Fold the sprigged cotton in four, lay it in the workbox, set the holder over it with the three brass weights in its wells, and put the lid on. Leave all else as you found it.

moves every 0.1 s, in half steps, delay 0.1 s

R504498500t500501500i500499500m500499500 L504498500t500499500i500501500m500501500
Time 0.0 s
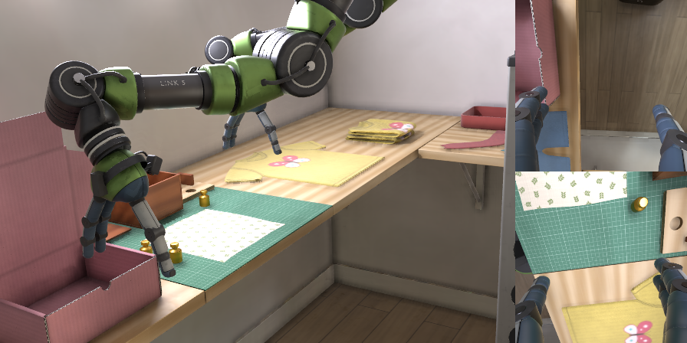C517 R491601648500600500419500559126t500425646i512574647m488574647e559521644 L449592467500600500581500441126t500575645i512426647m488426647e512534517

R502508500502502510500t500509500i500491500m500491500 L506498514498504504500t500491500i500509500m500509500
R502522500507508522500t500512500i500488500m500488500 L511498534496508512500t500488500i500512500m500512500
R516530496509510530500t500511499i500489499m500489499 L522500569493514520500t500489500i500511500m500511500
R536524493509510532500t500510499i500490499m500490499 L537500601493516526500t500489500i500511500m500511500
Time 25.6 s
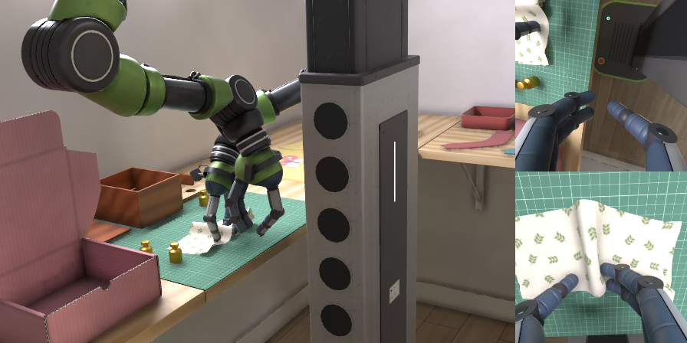C517 R475632590500600501551499586029t500463645i512506647m488511647e558540629 L491612541485599508586517451016t500517646i512484647m488484647e434523483

Ri500495500m500495500
Rm500495500
Rt500500501m500495500
Rm500495500
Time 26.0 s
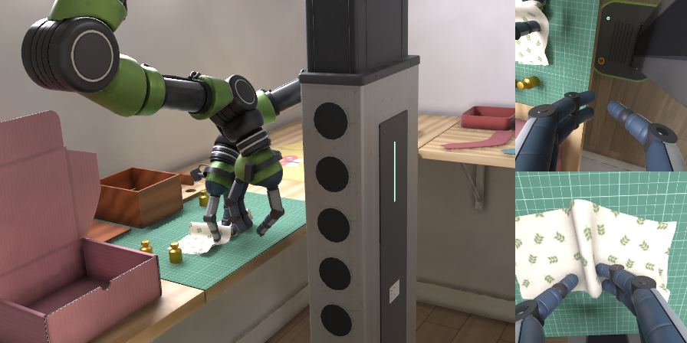C517 R475632590500600501551499586024t500463645i512501647m488506647e558540629 L491612541485599508586517451016t500517646i512484647m488484647e434523483

Rm500495500
Rt500506499i500496498m500497498
Rt500511498i500492496m500494496
Rt500515497i500490495m500492496
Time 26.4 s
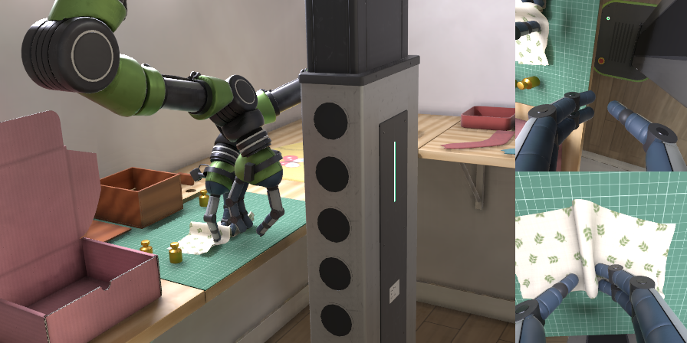C517 R475632590500600501551499586019t500464645i512499646m488501646e558540629 L491612541485599508586517451016t500517646i512484647m488484647e434523483

hold
Rt500509498i500496498m500495498
Rt500507499m500496499
Rm500496499
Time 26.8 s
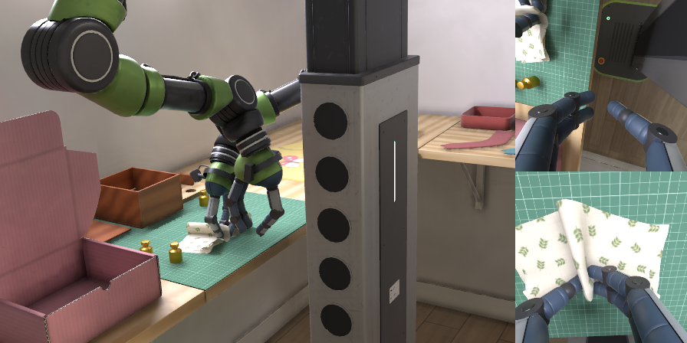C517 R475632590500600501551499586000t500476643i512492643m488494643e558540629 L491612541485599508586517451016t500517646i512484647m488484647e434523483

hold
hold
Rt500506499
hold
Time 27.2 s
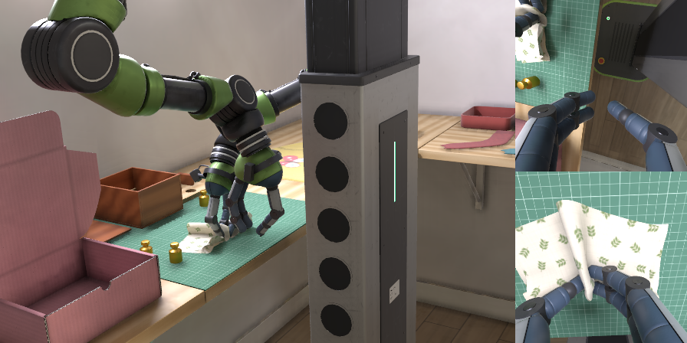C517 R475632590500600501551499586000t500476643i512492643m488493643e558540629 L491612541485599508586517451016t500517646i512484647m488484647e434523483

Ri500498499
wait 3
R500490504
R498476504
R494462506
R494454506
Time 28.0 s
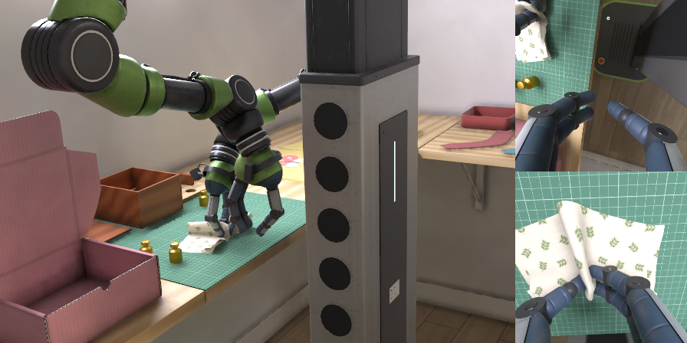C517 R475630590501600501551498586000t500478643i512493643m488493643e559540629 L491612541485599508586517451016t500517646i512484647m488484647e434523483

R492444508500502500500
R490436508500504500500
R488428512498506502500
R486424514
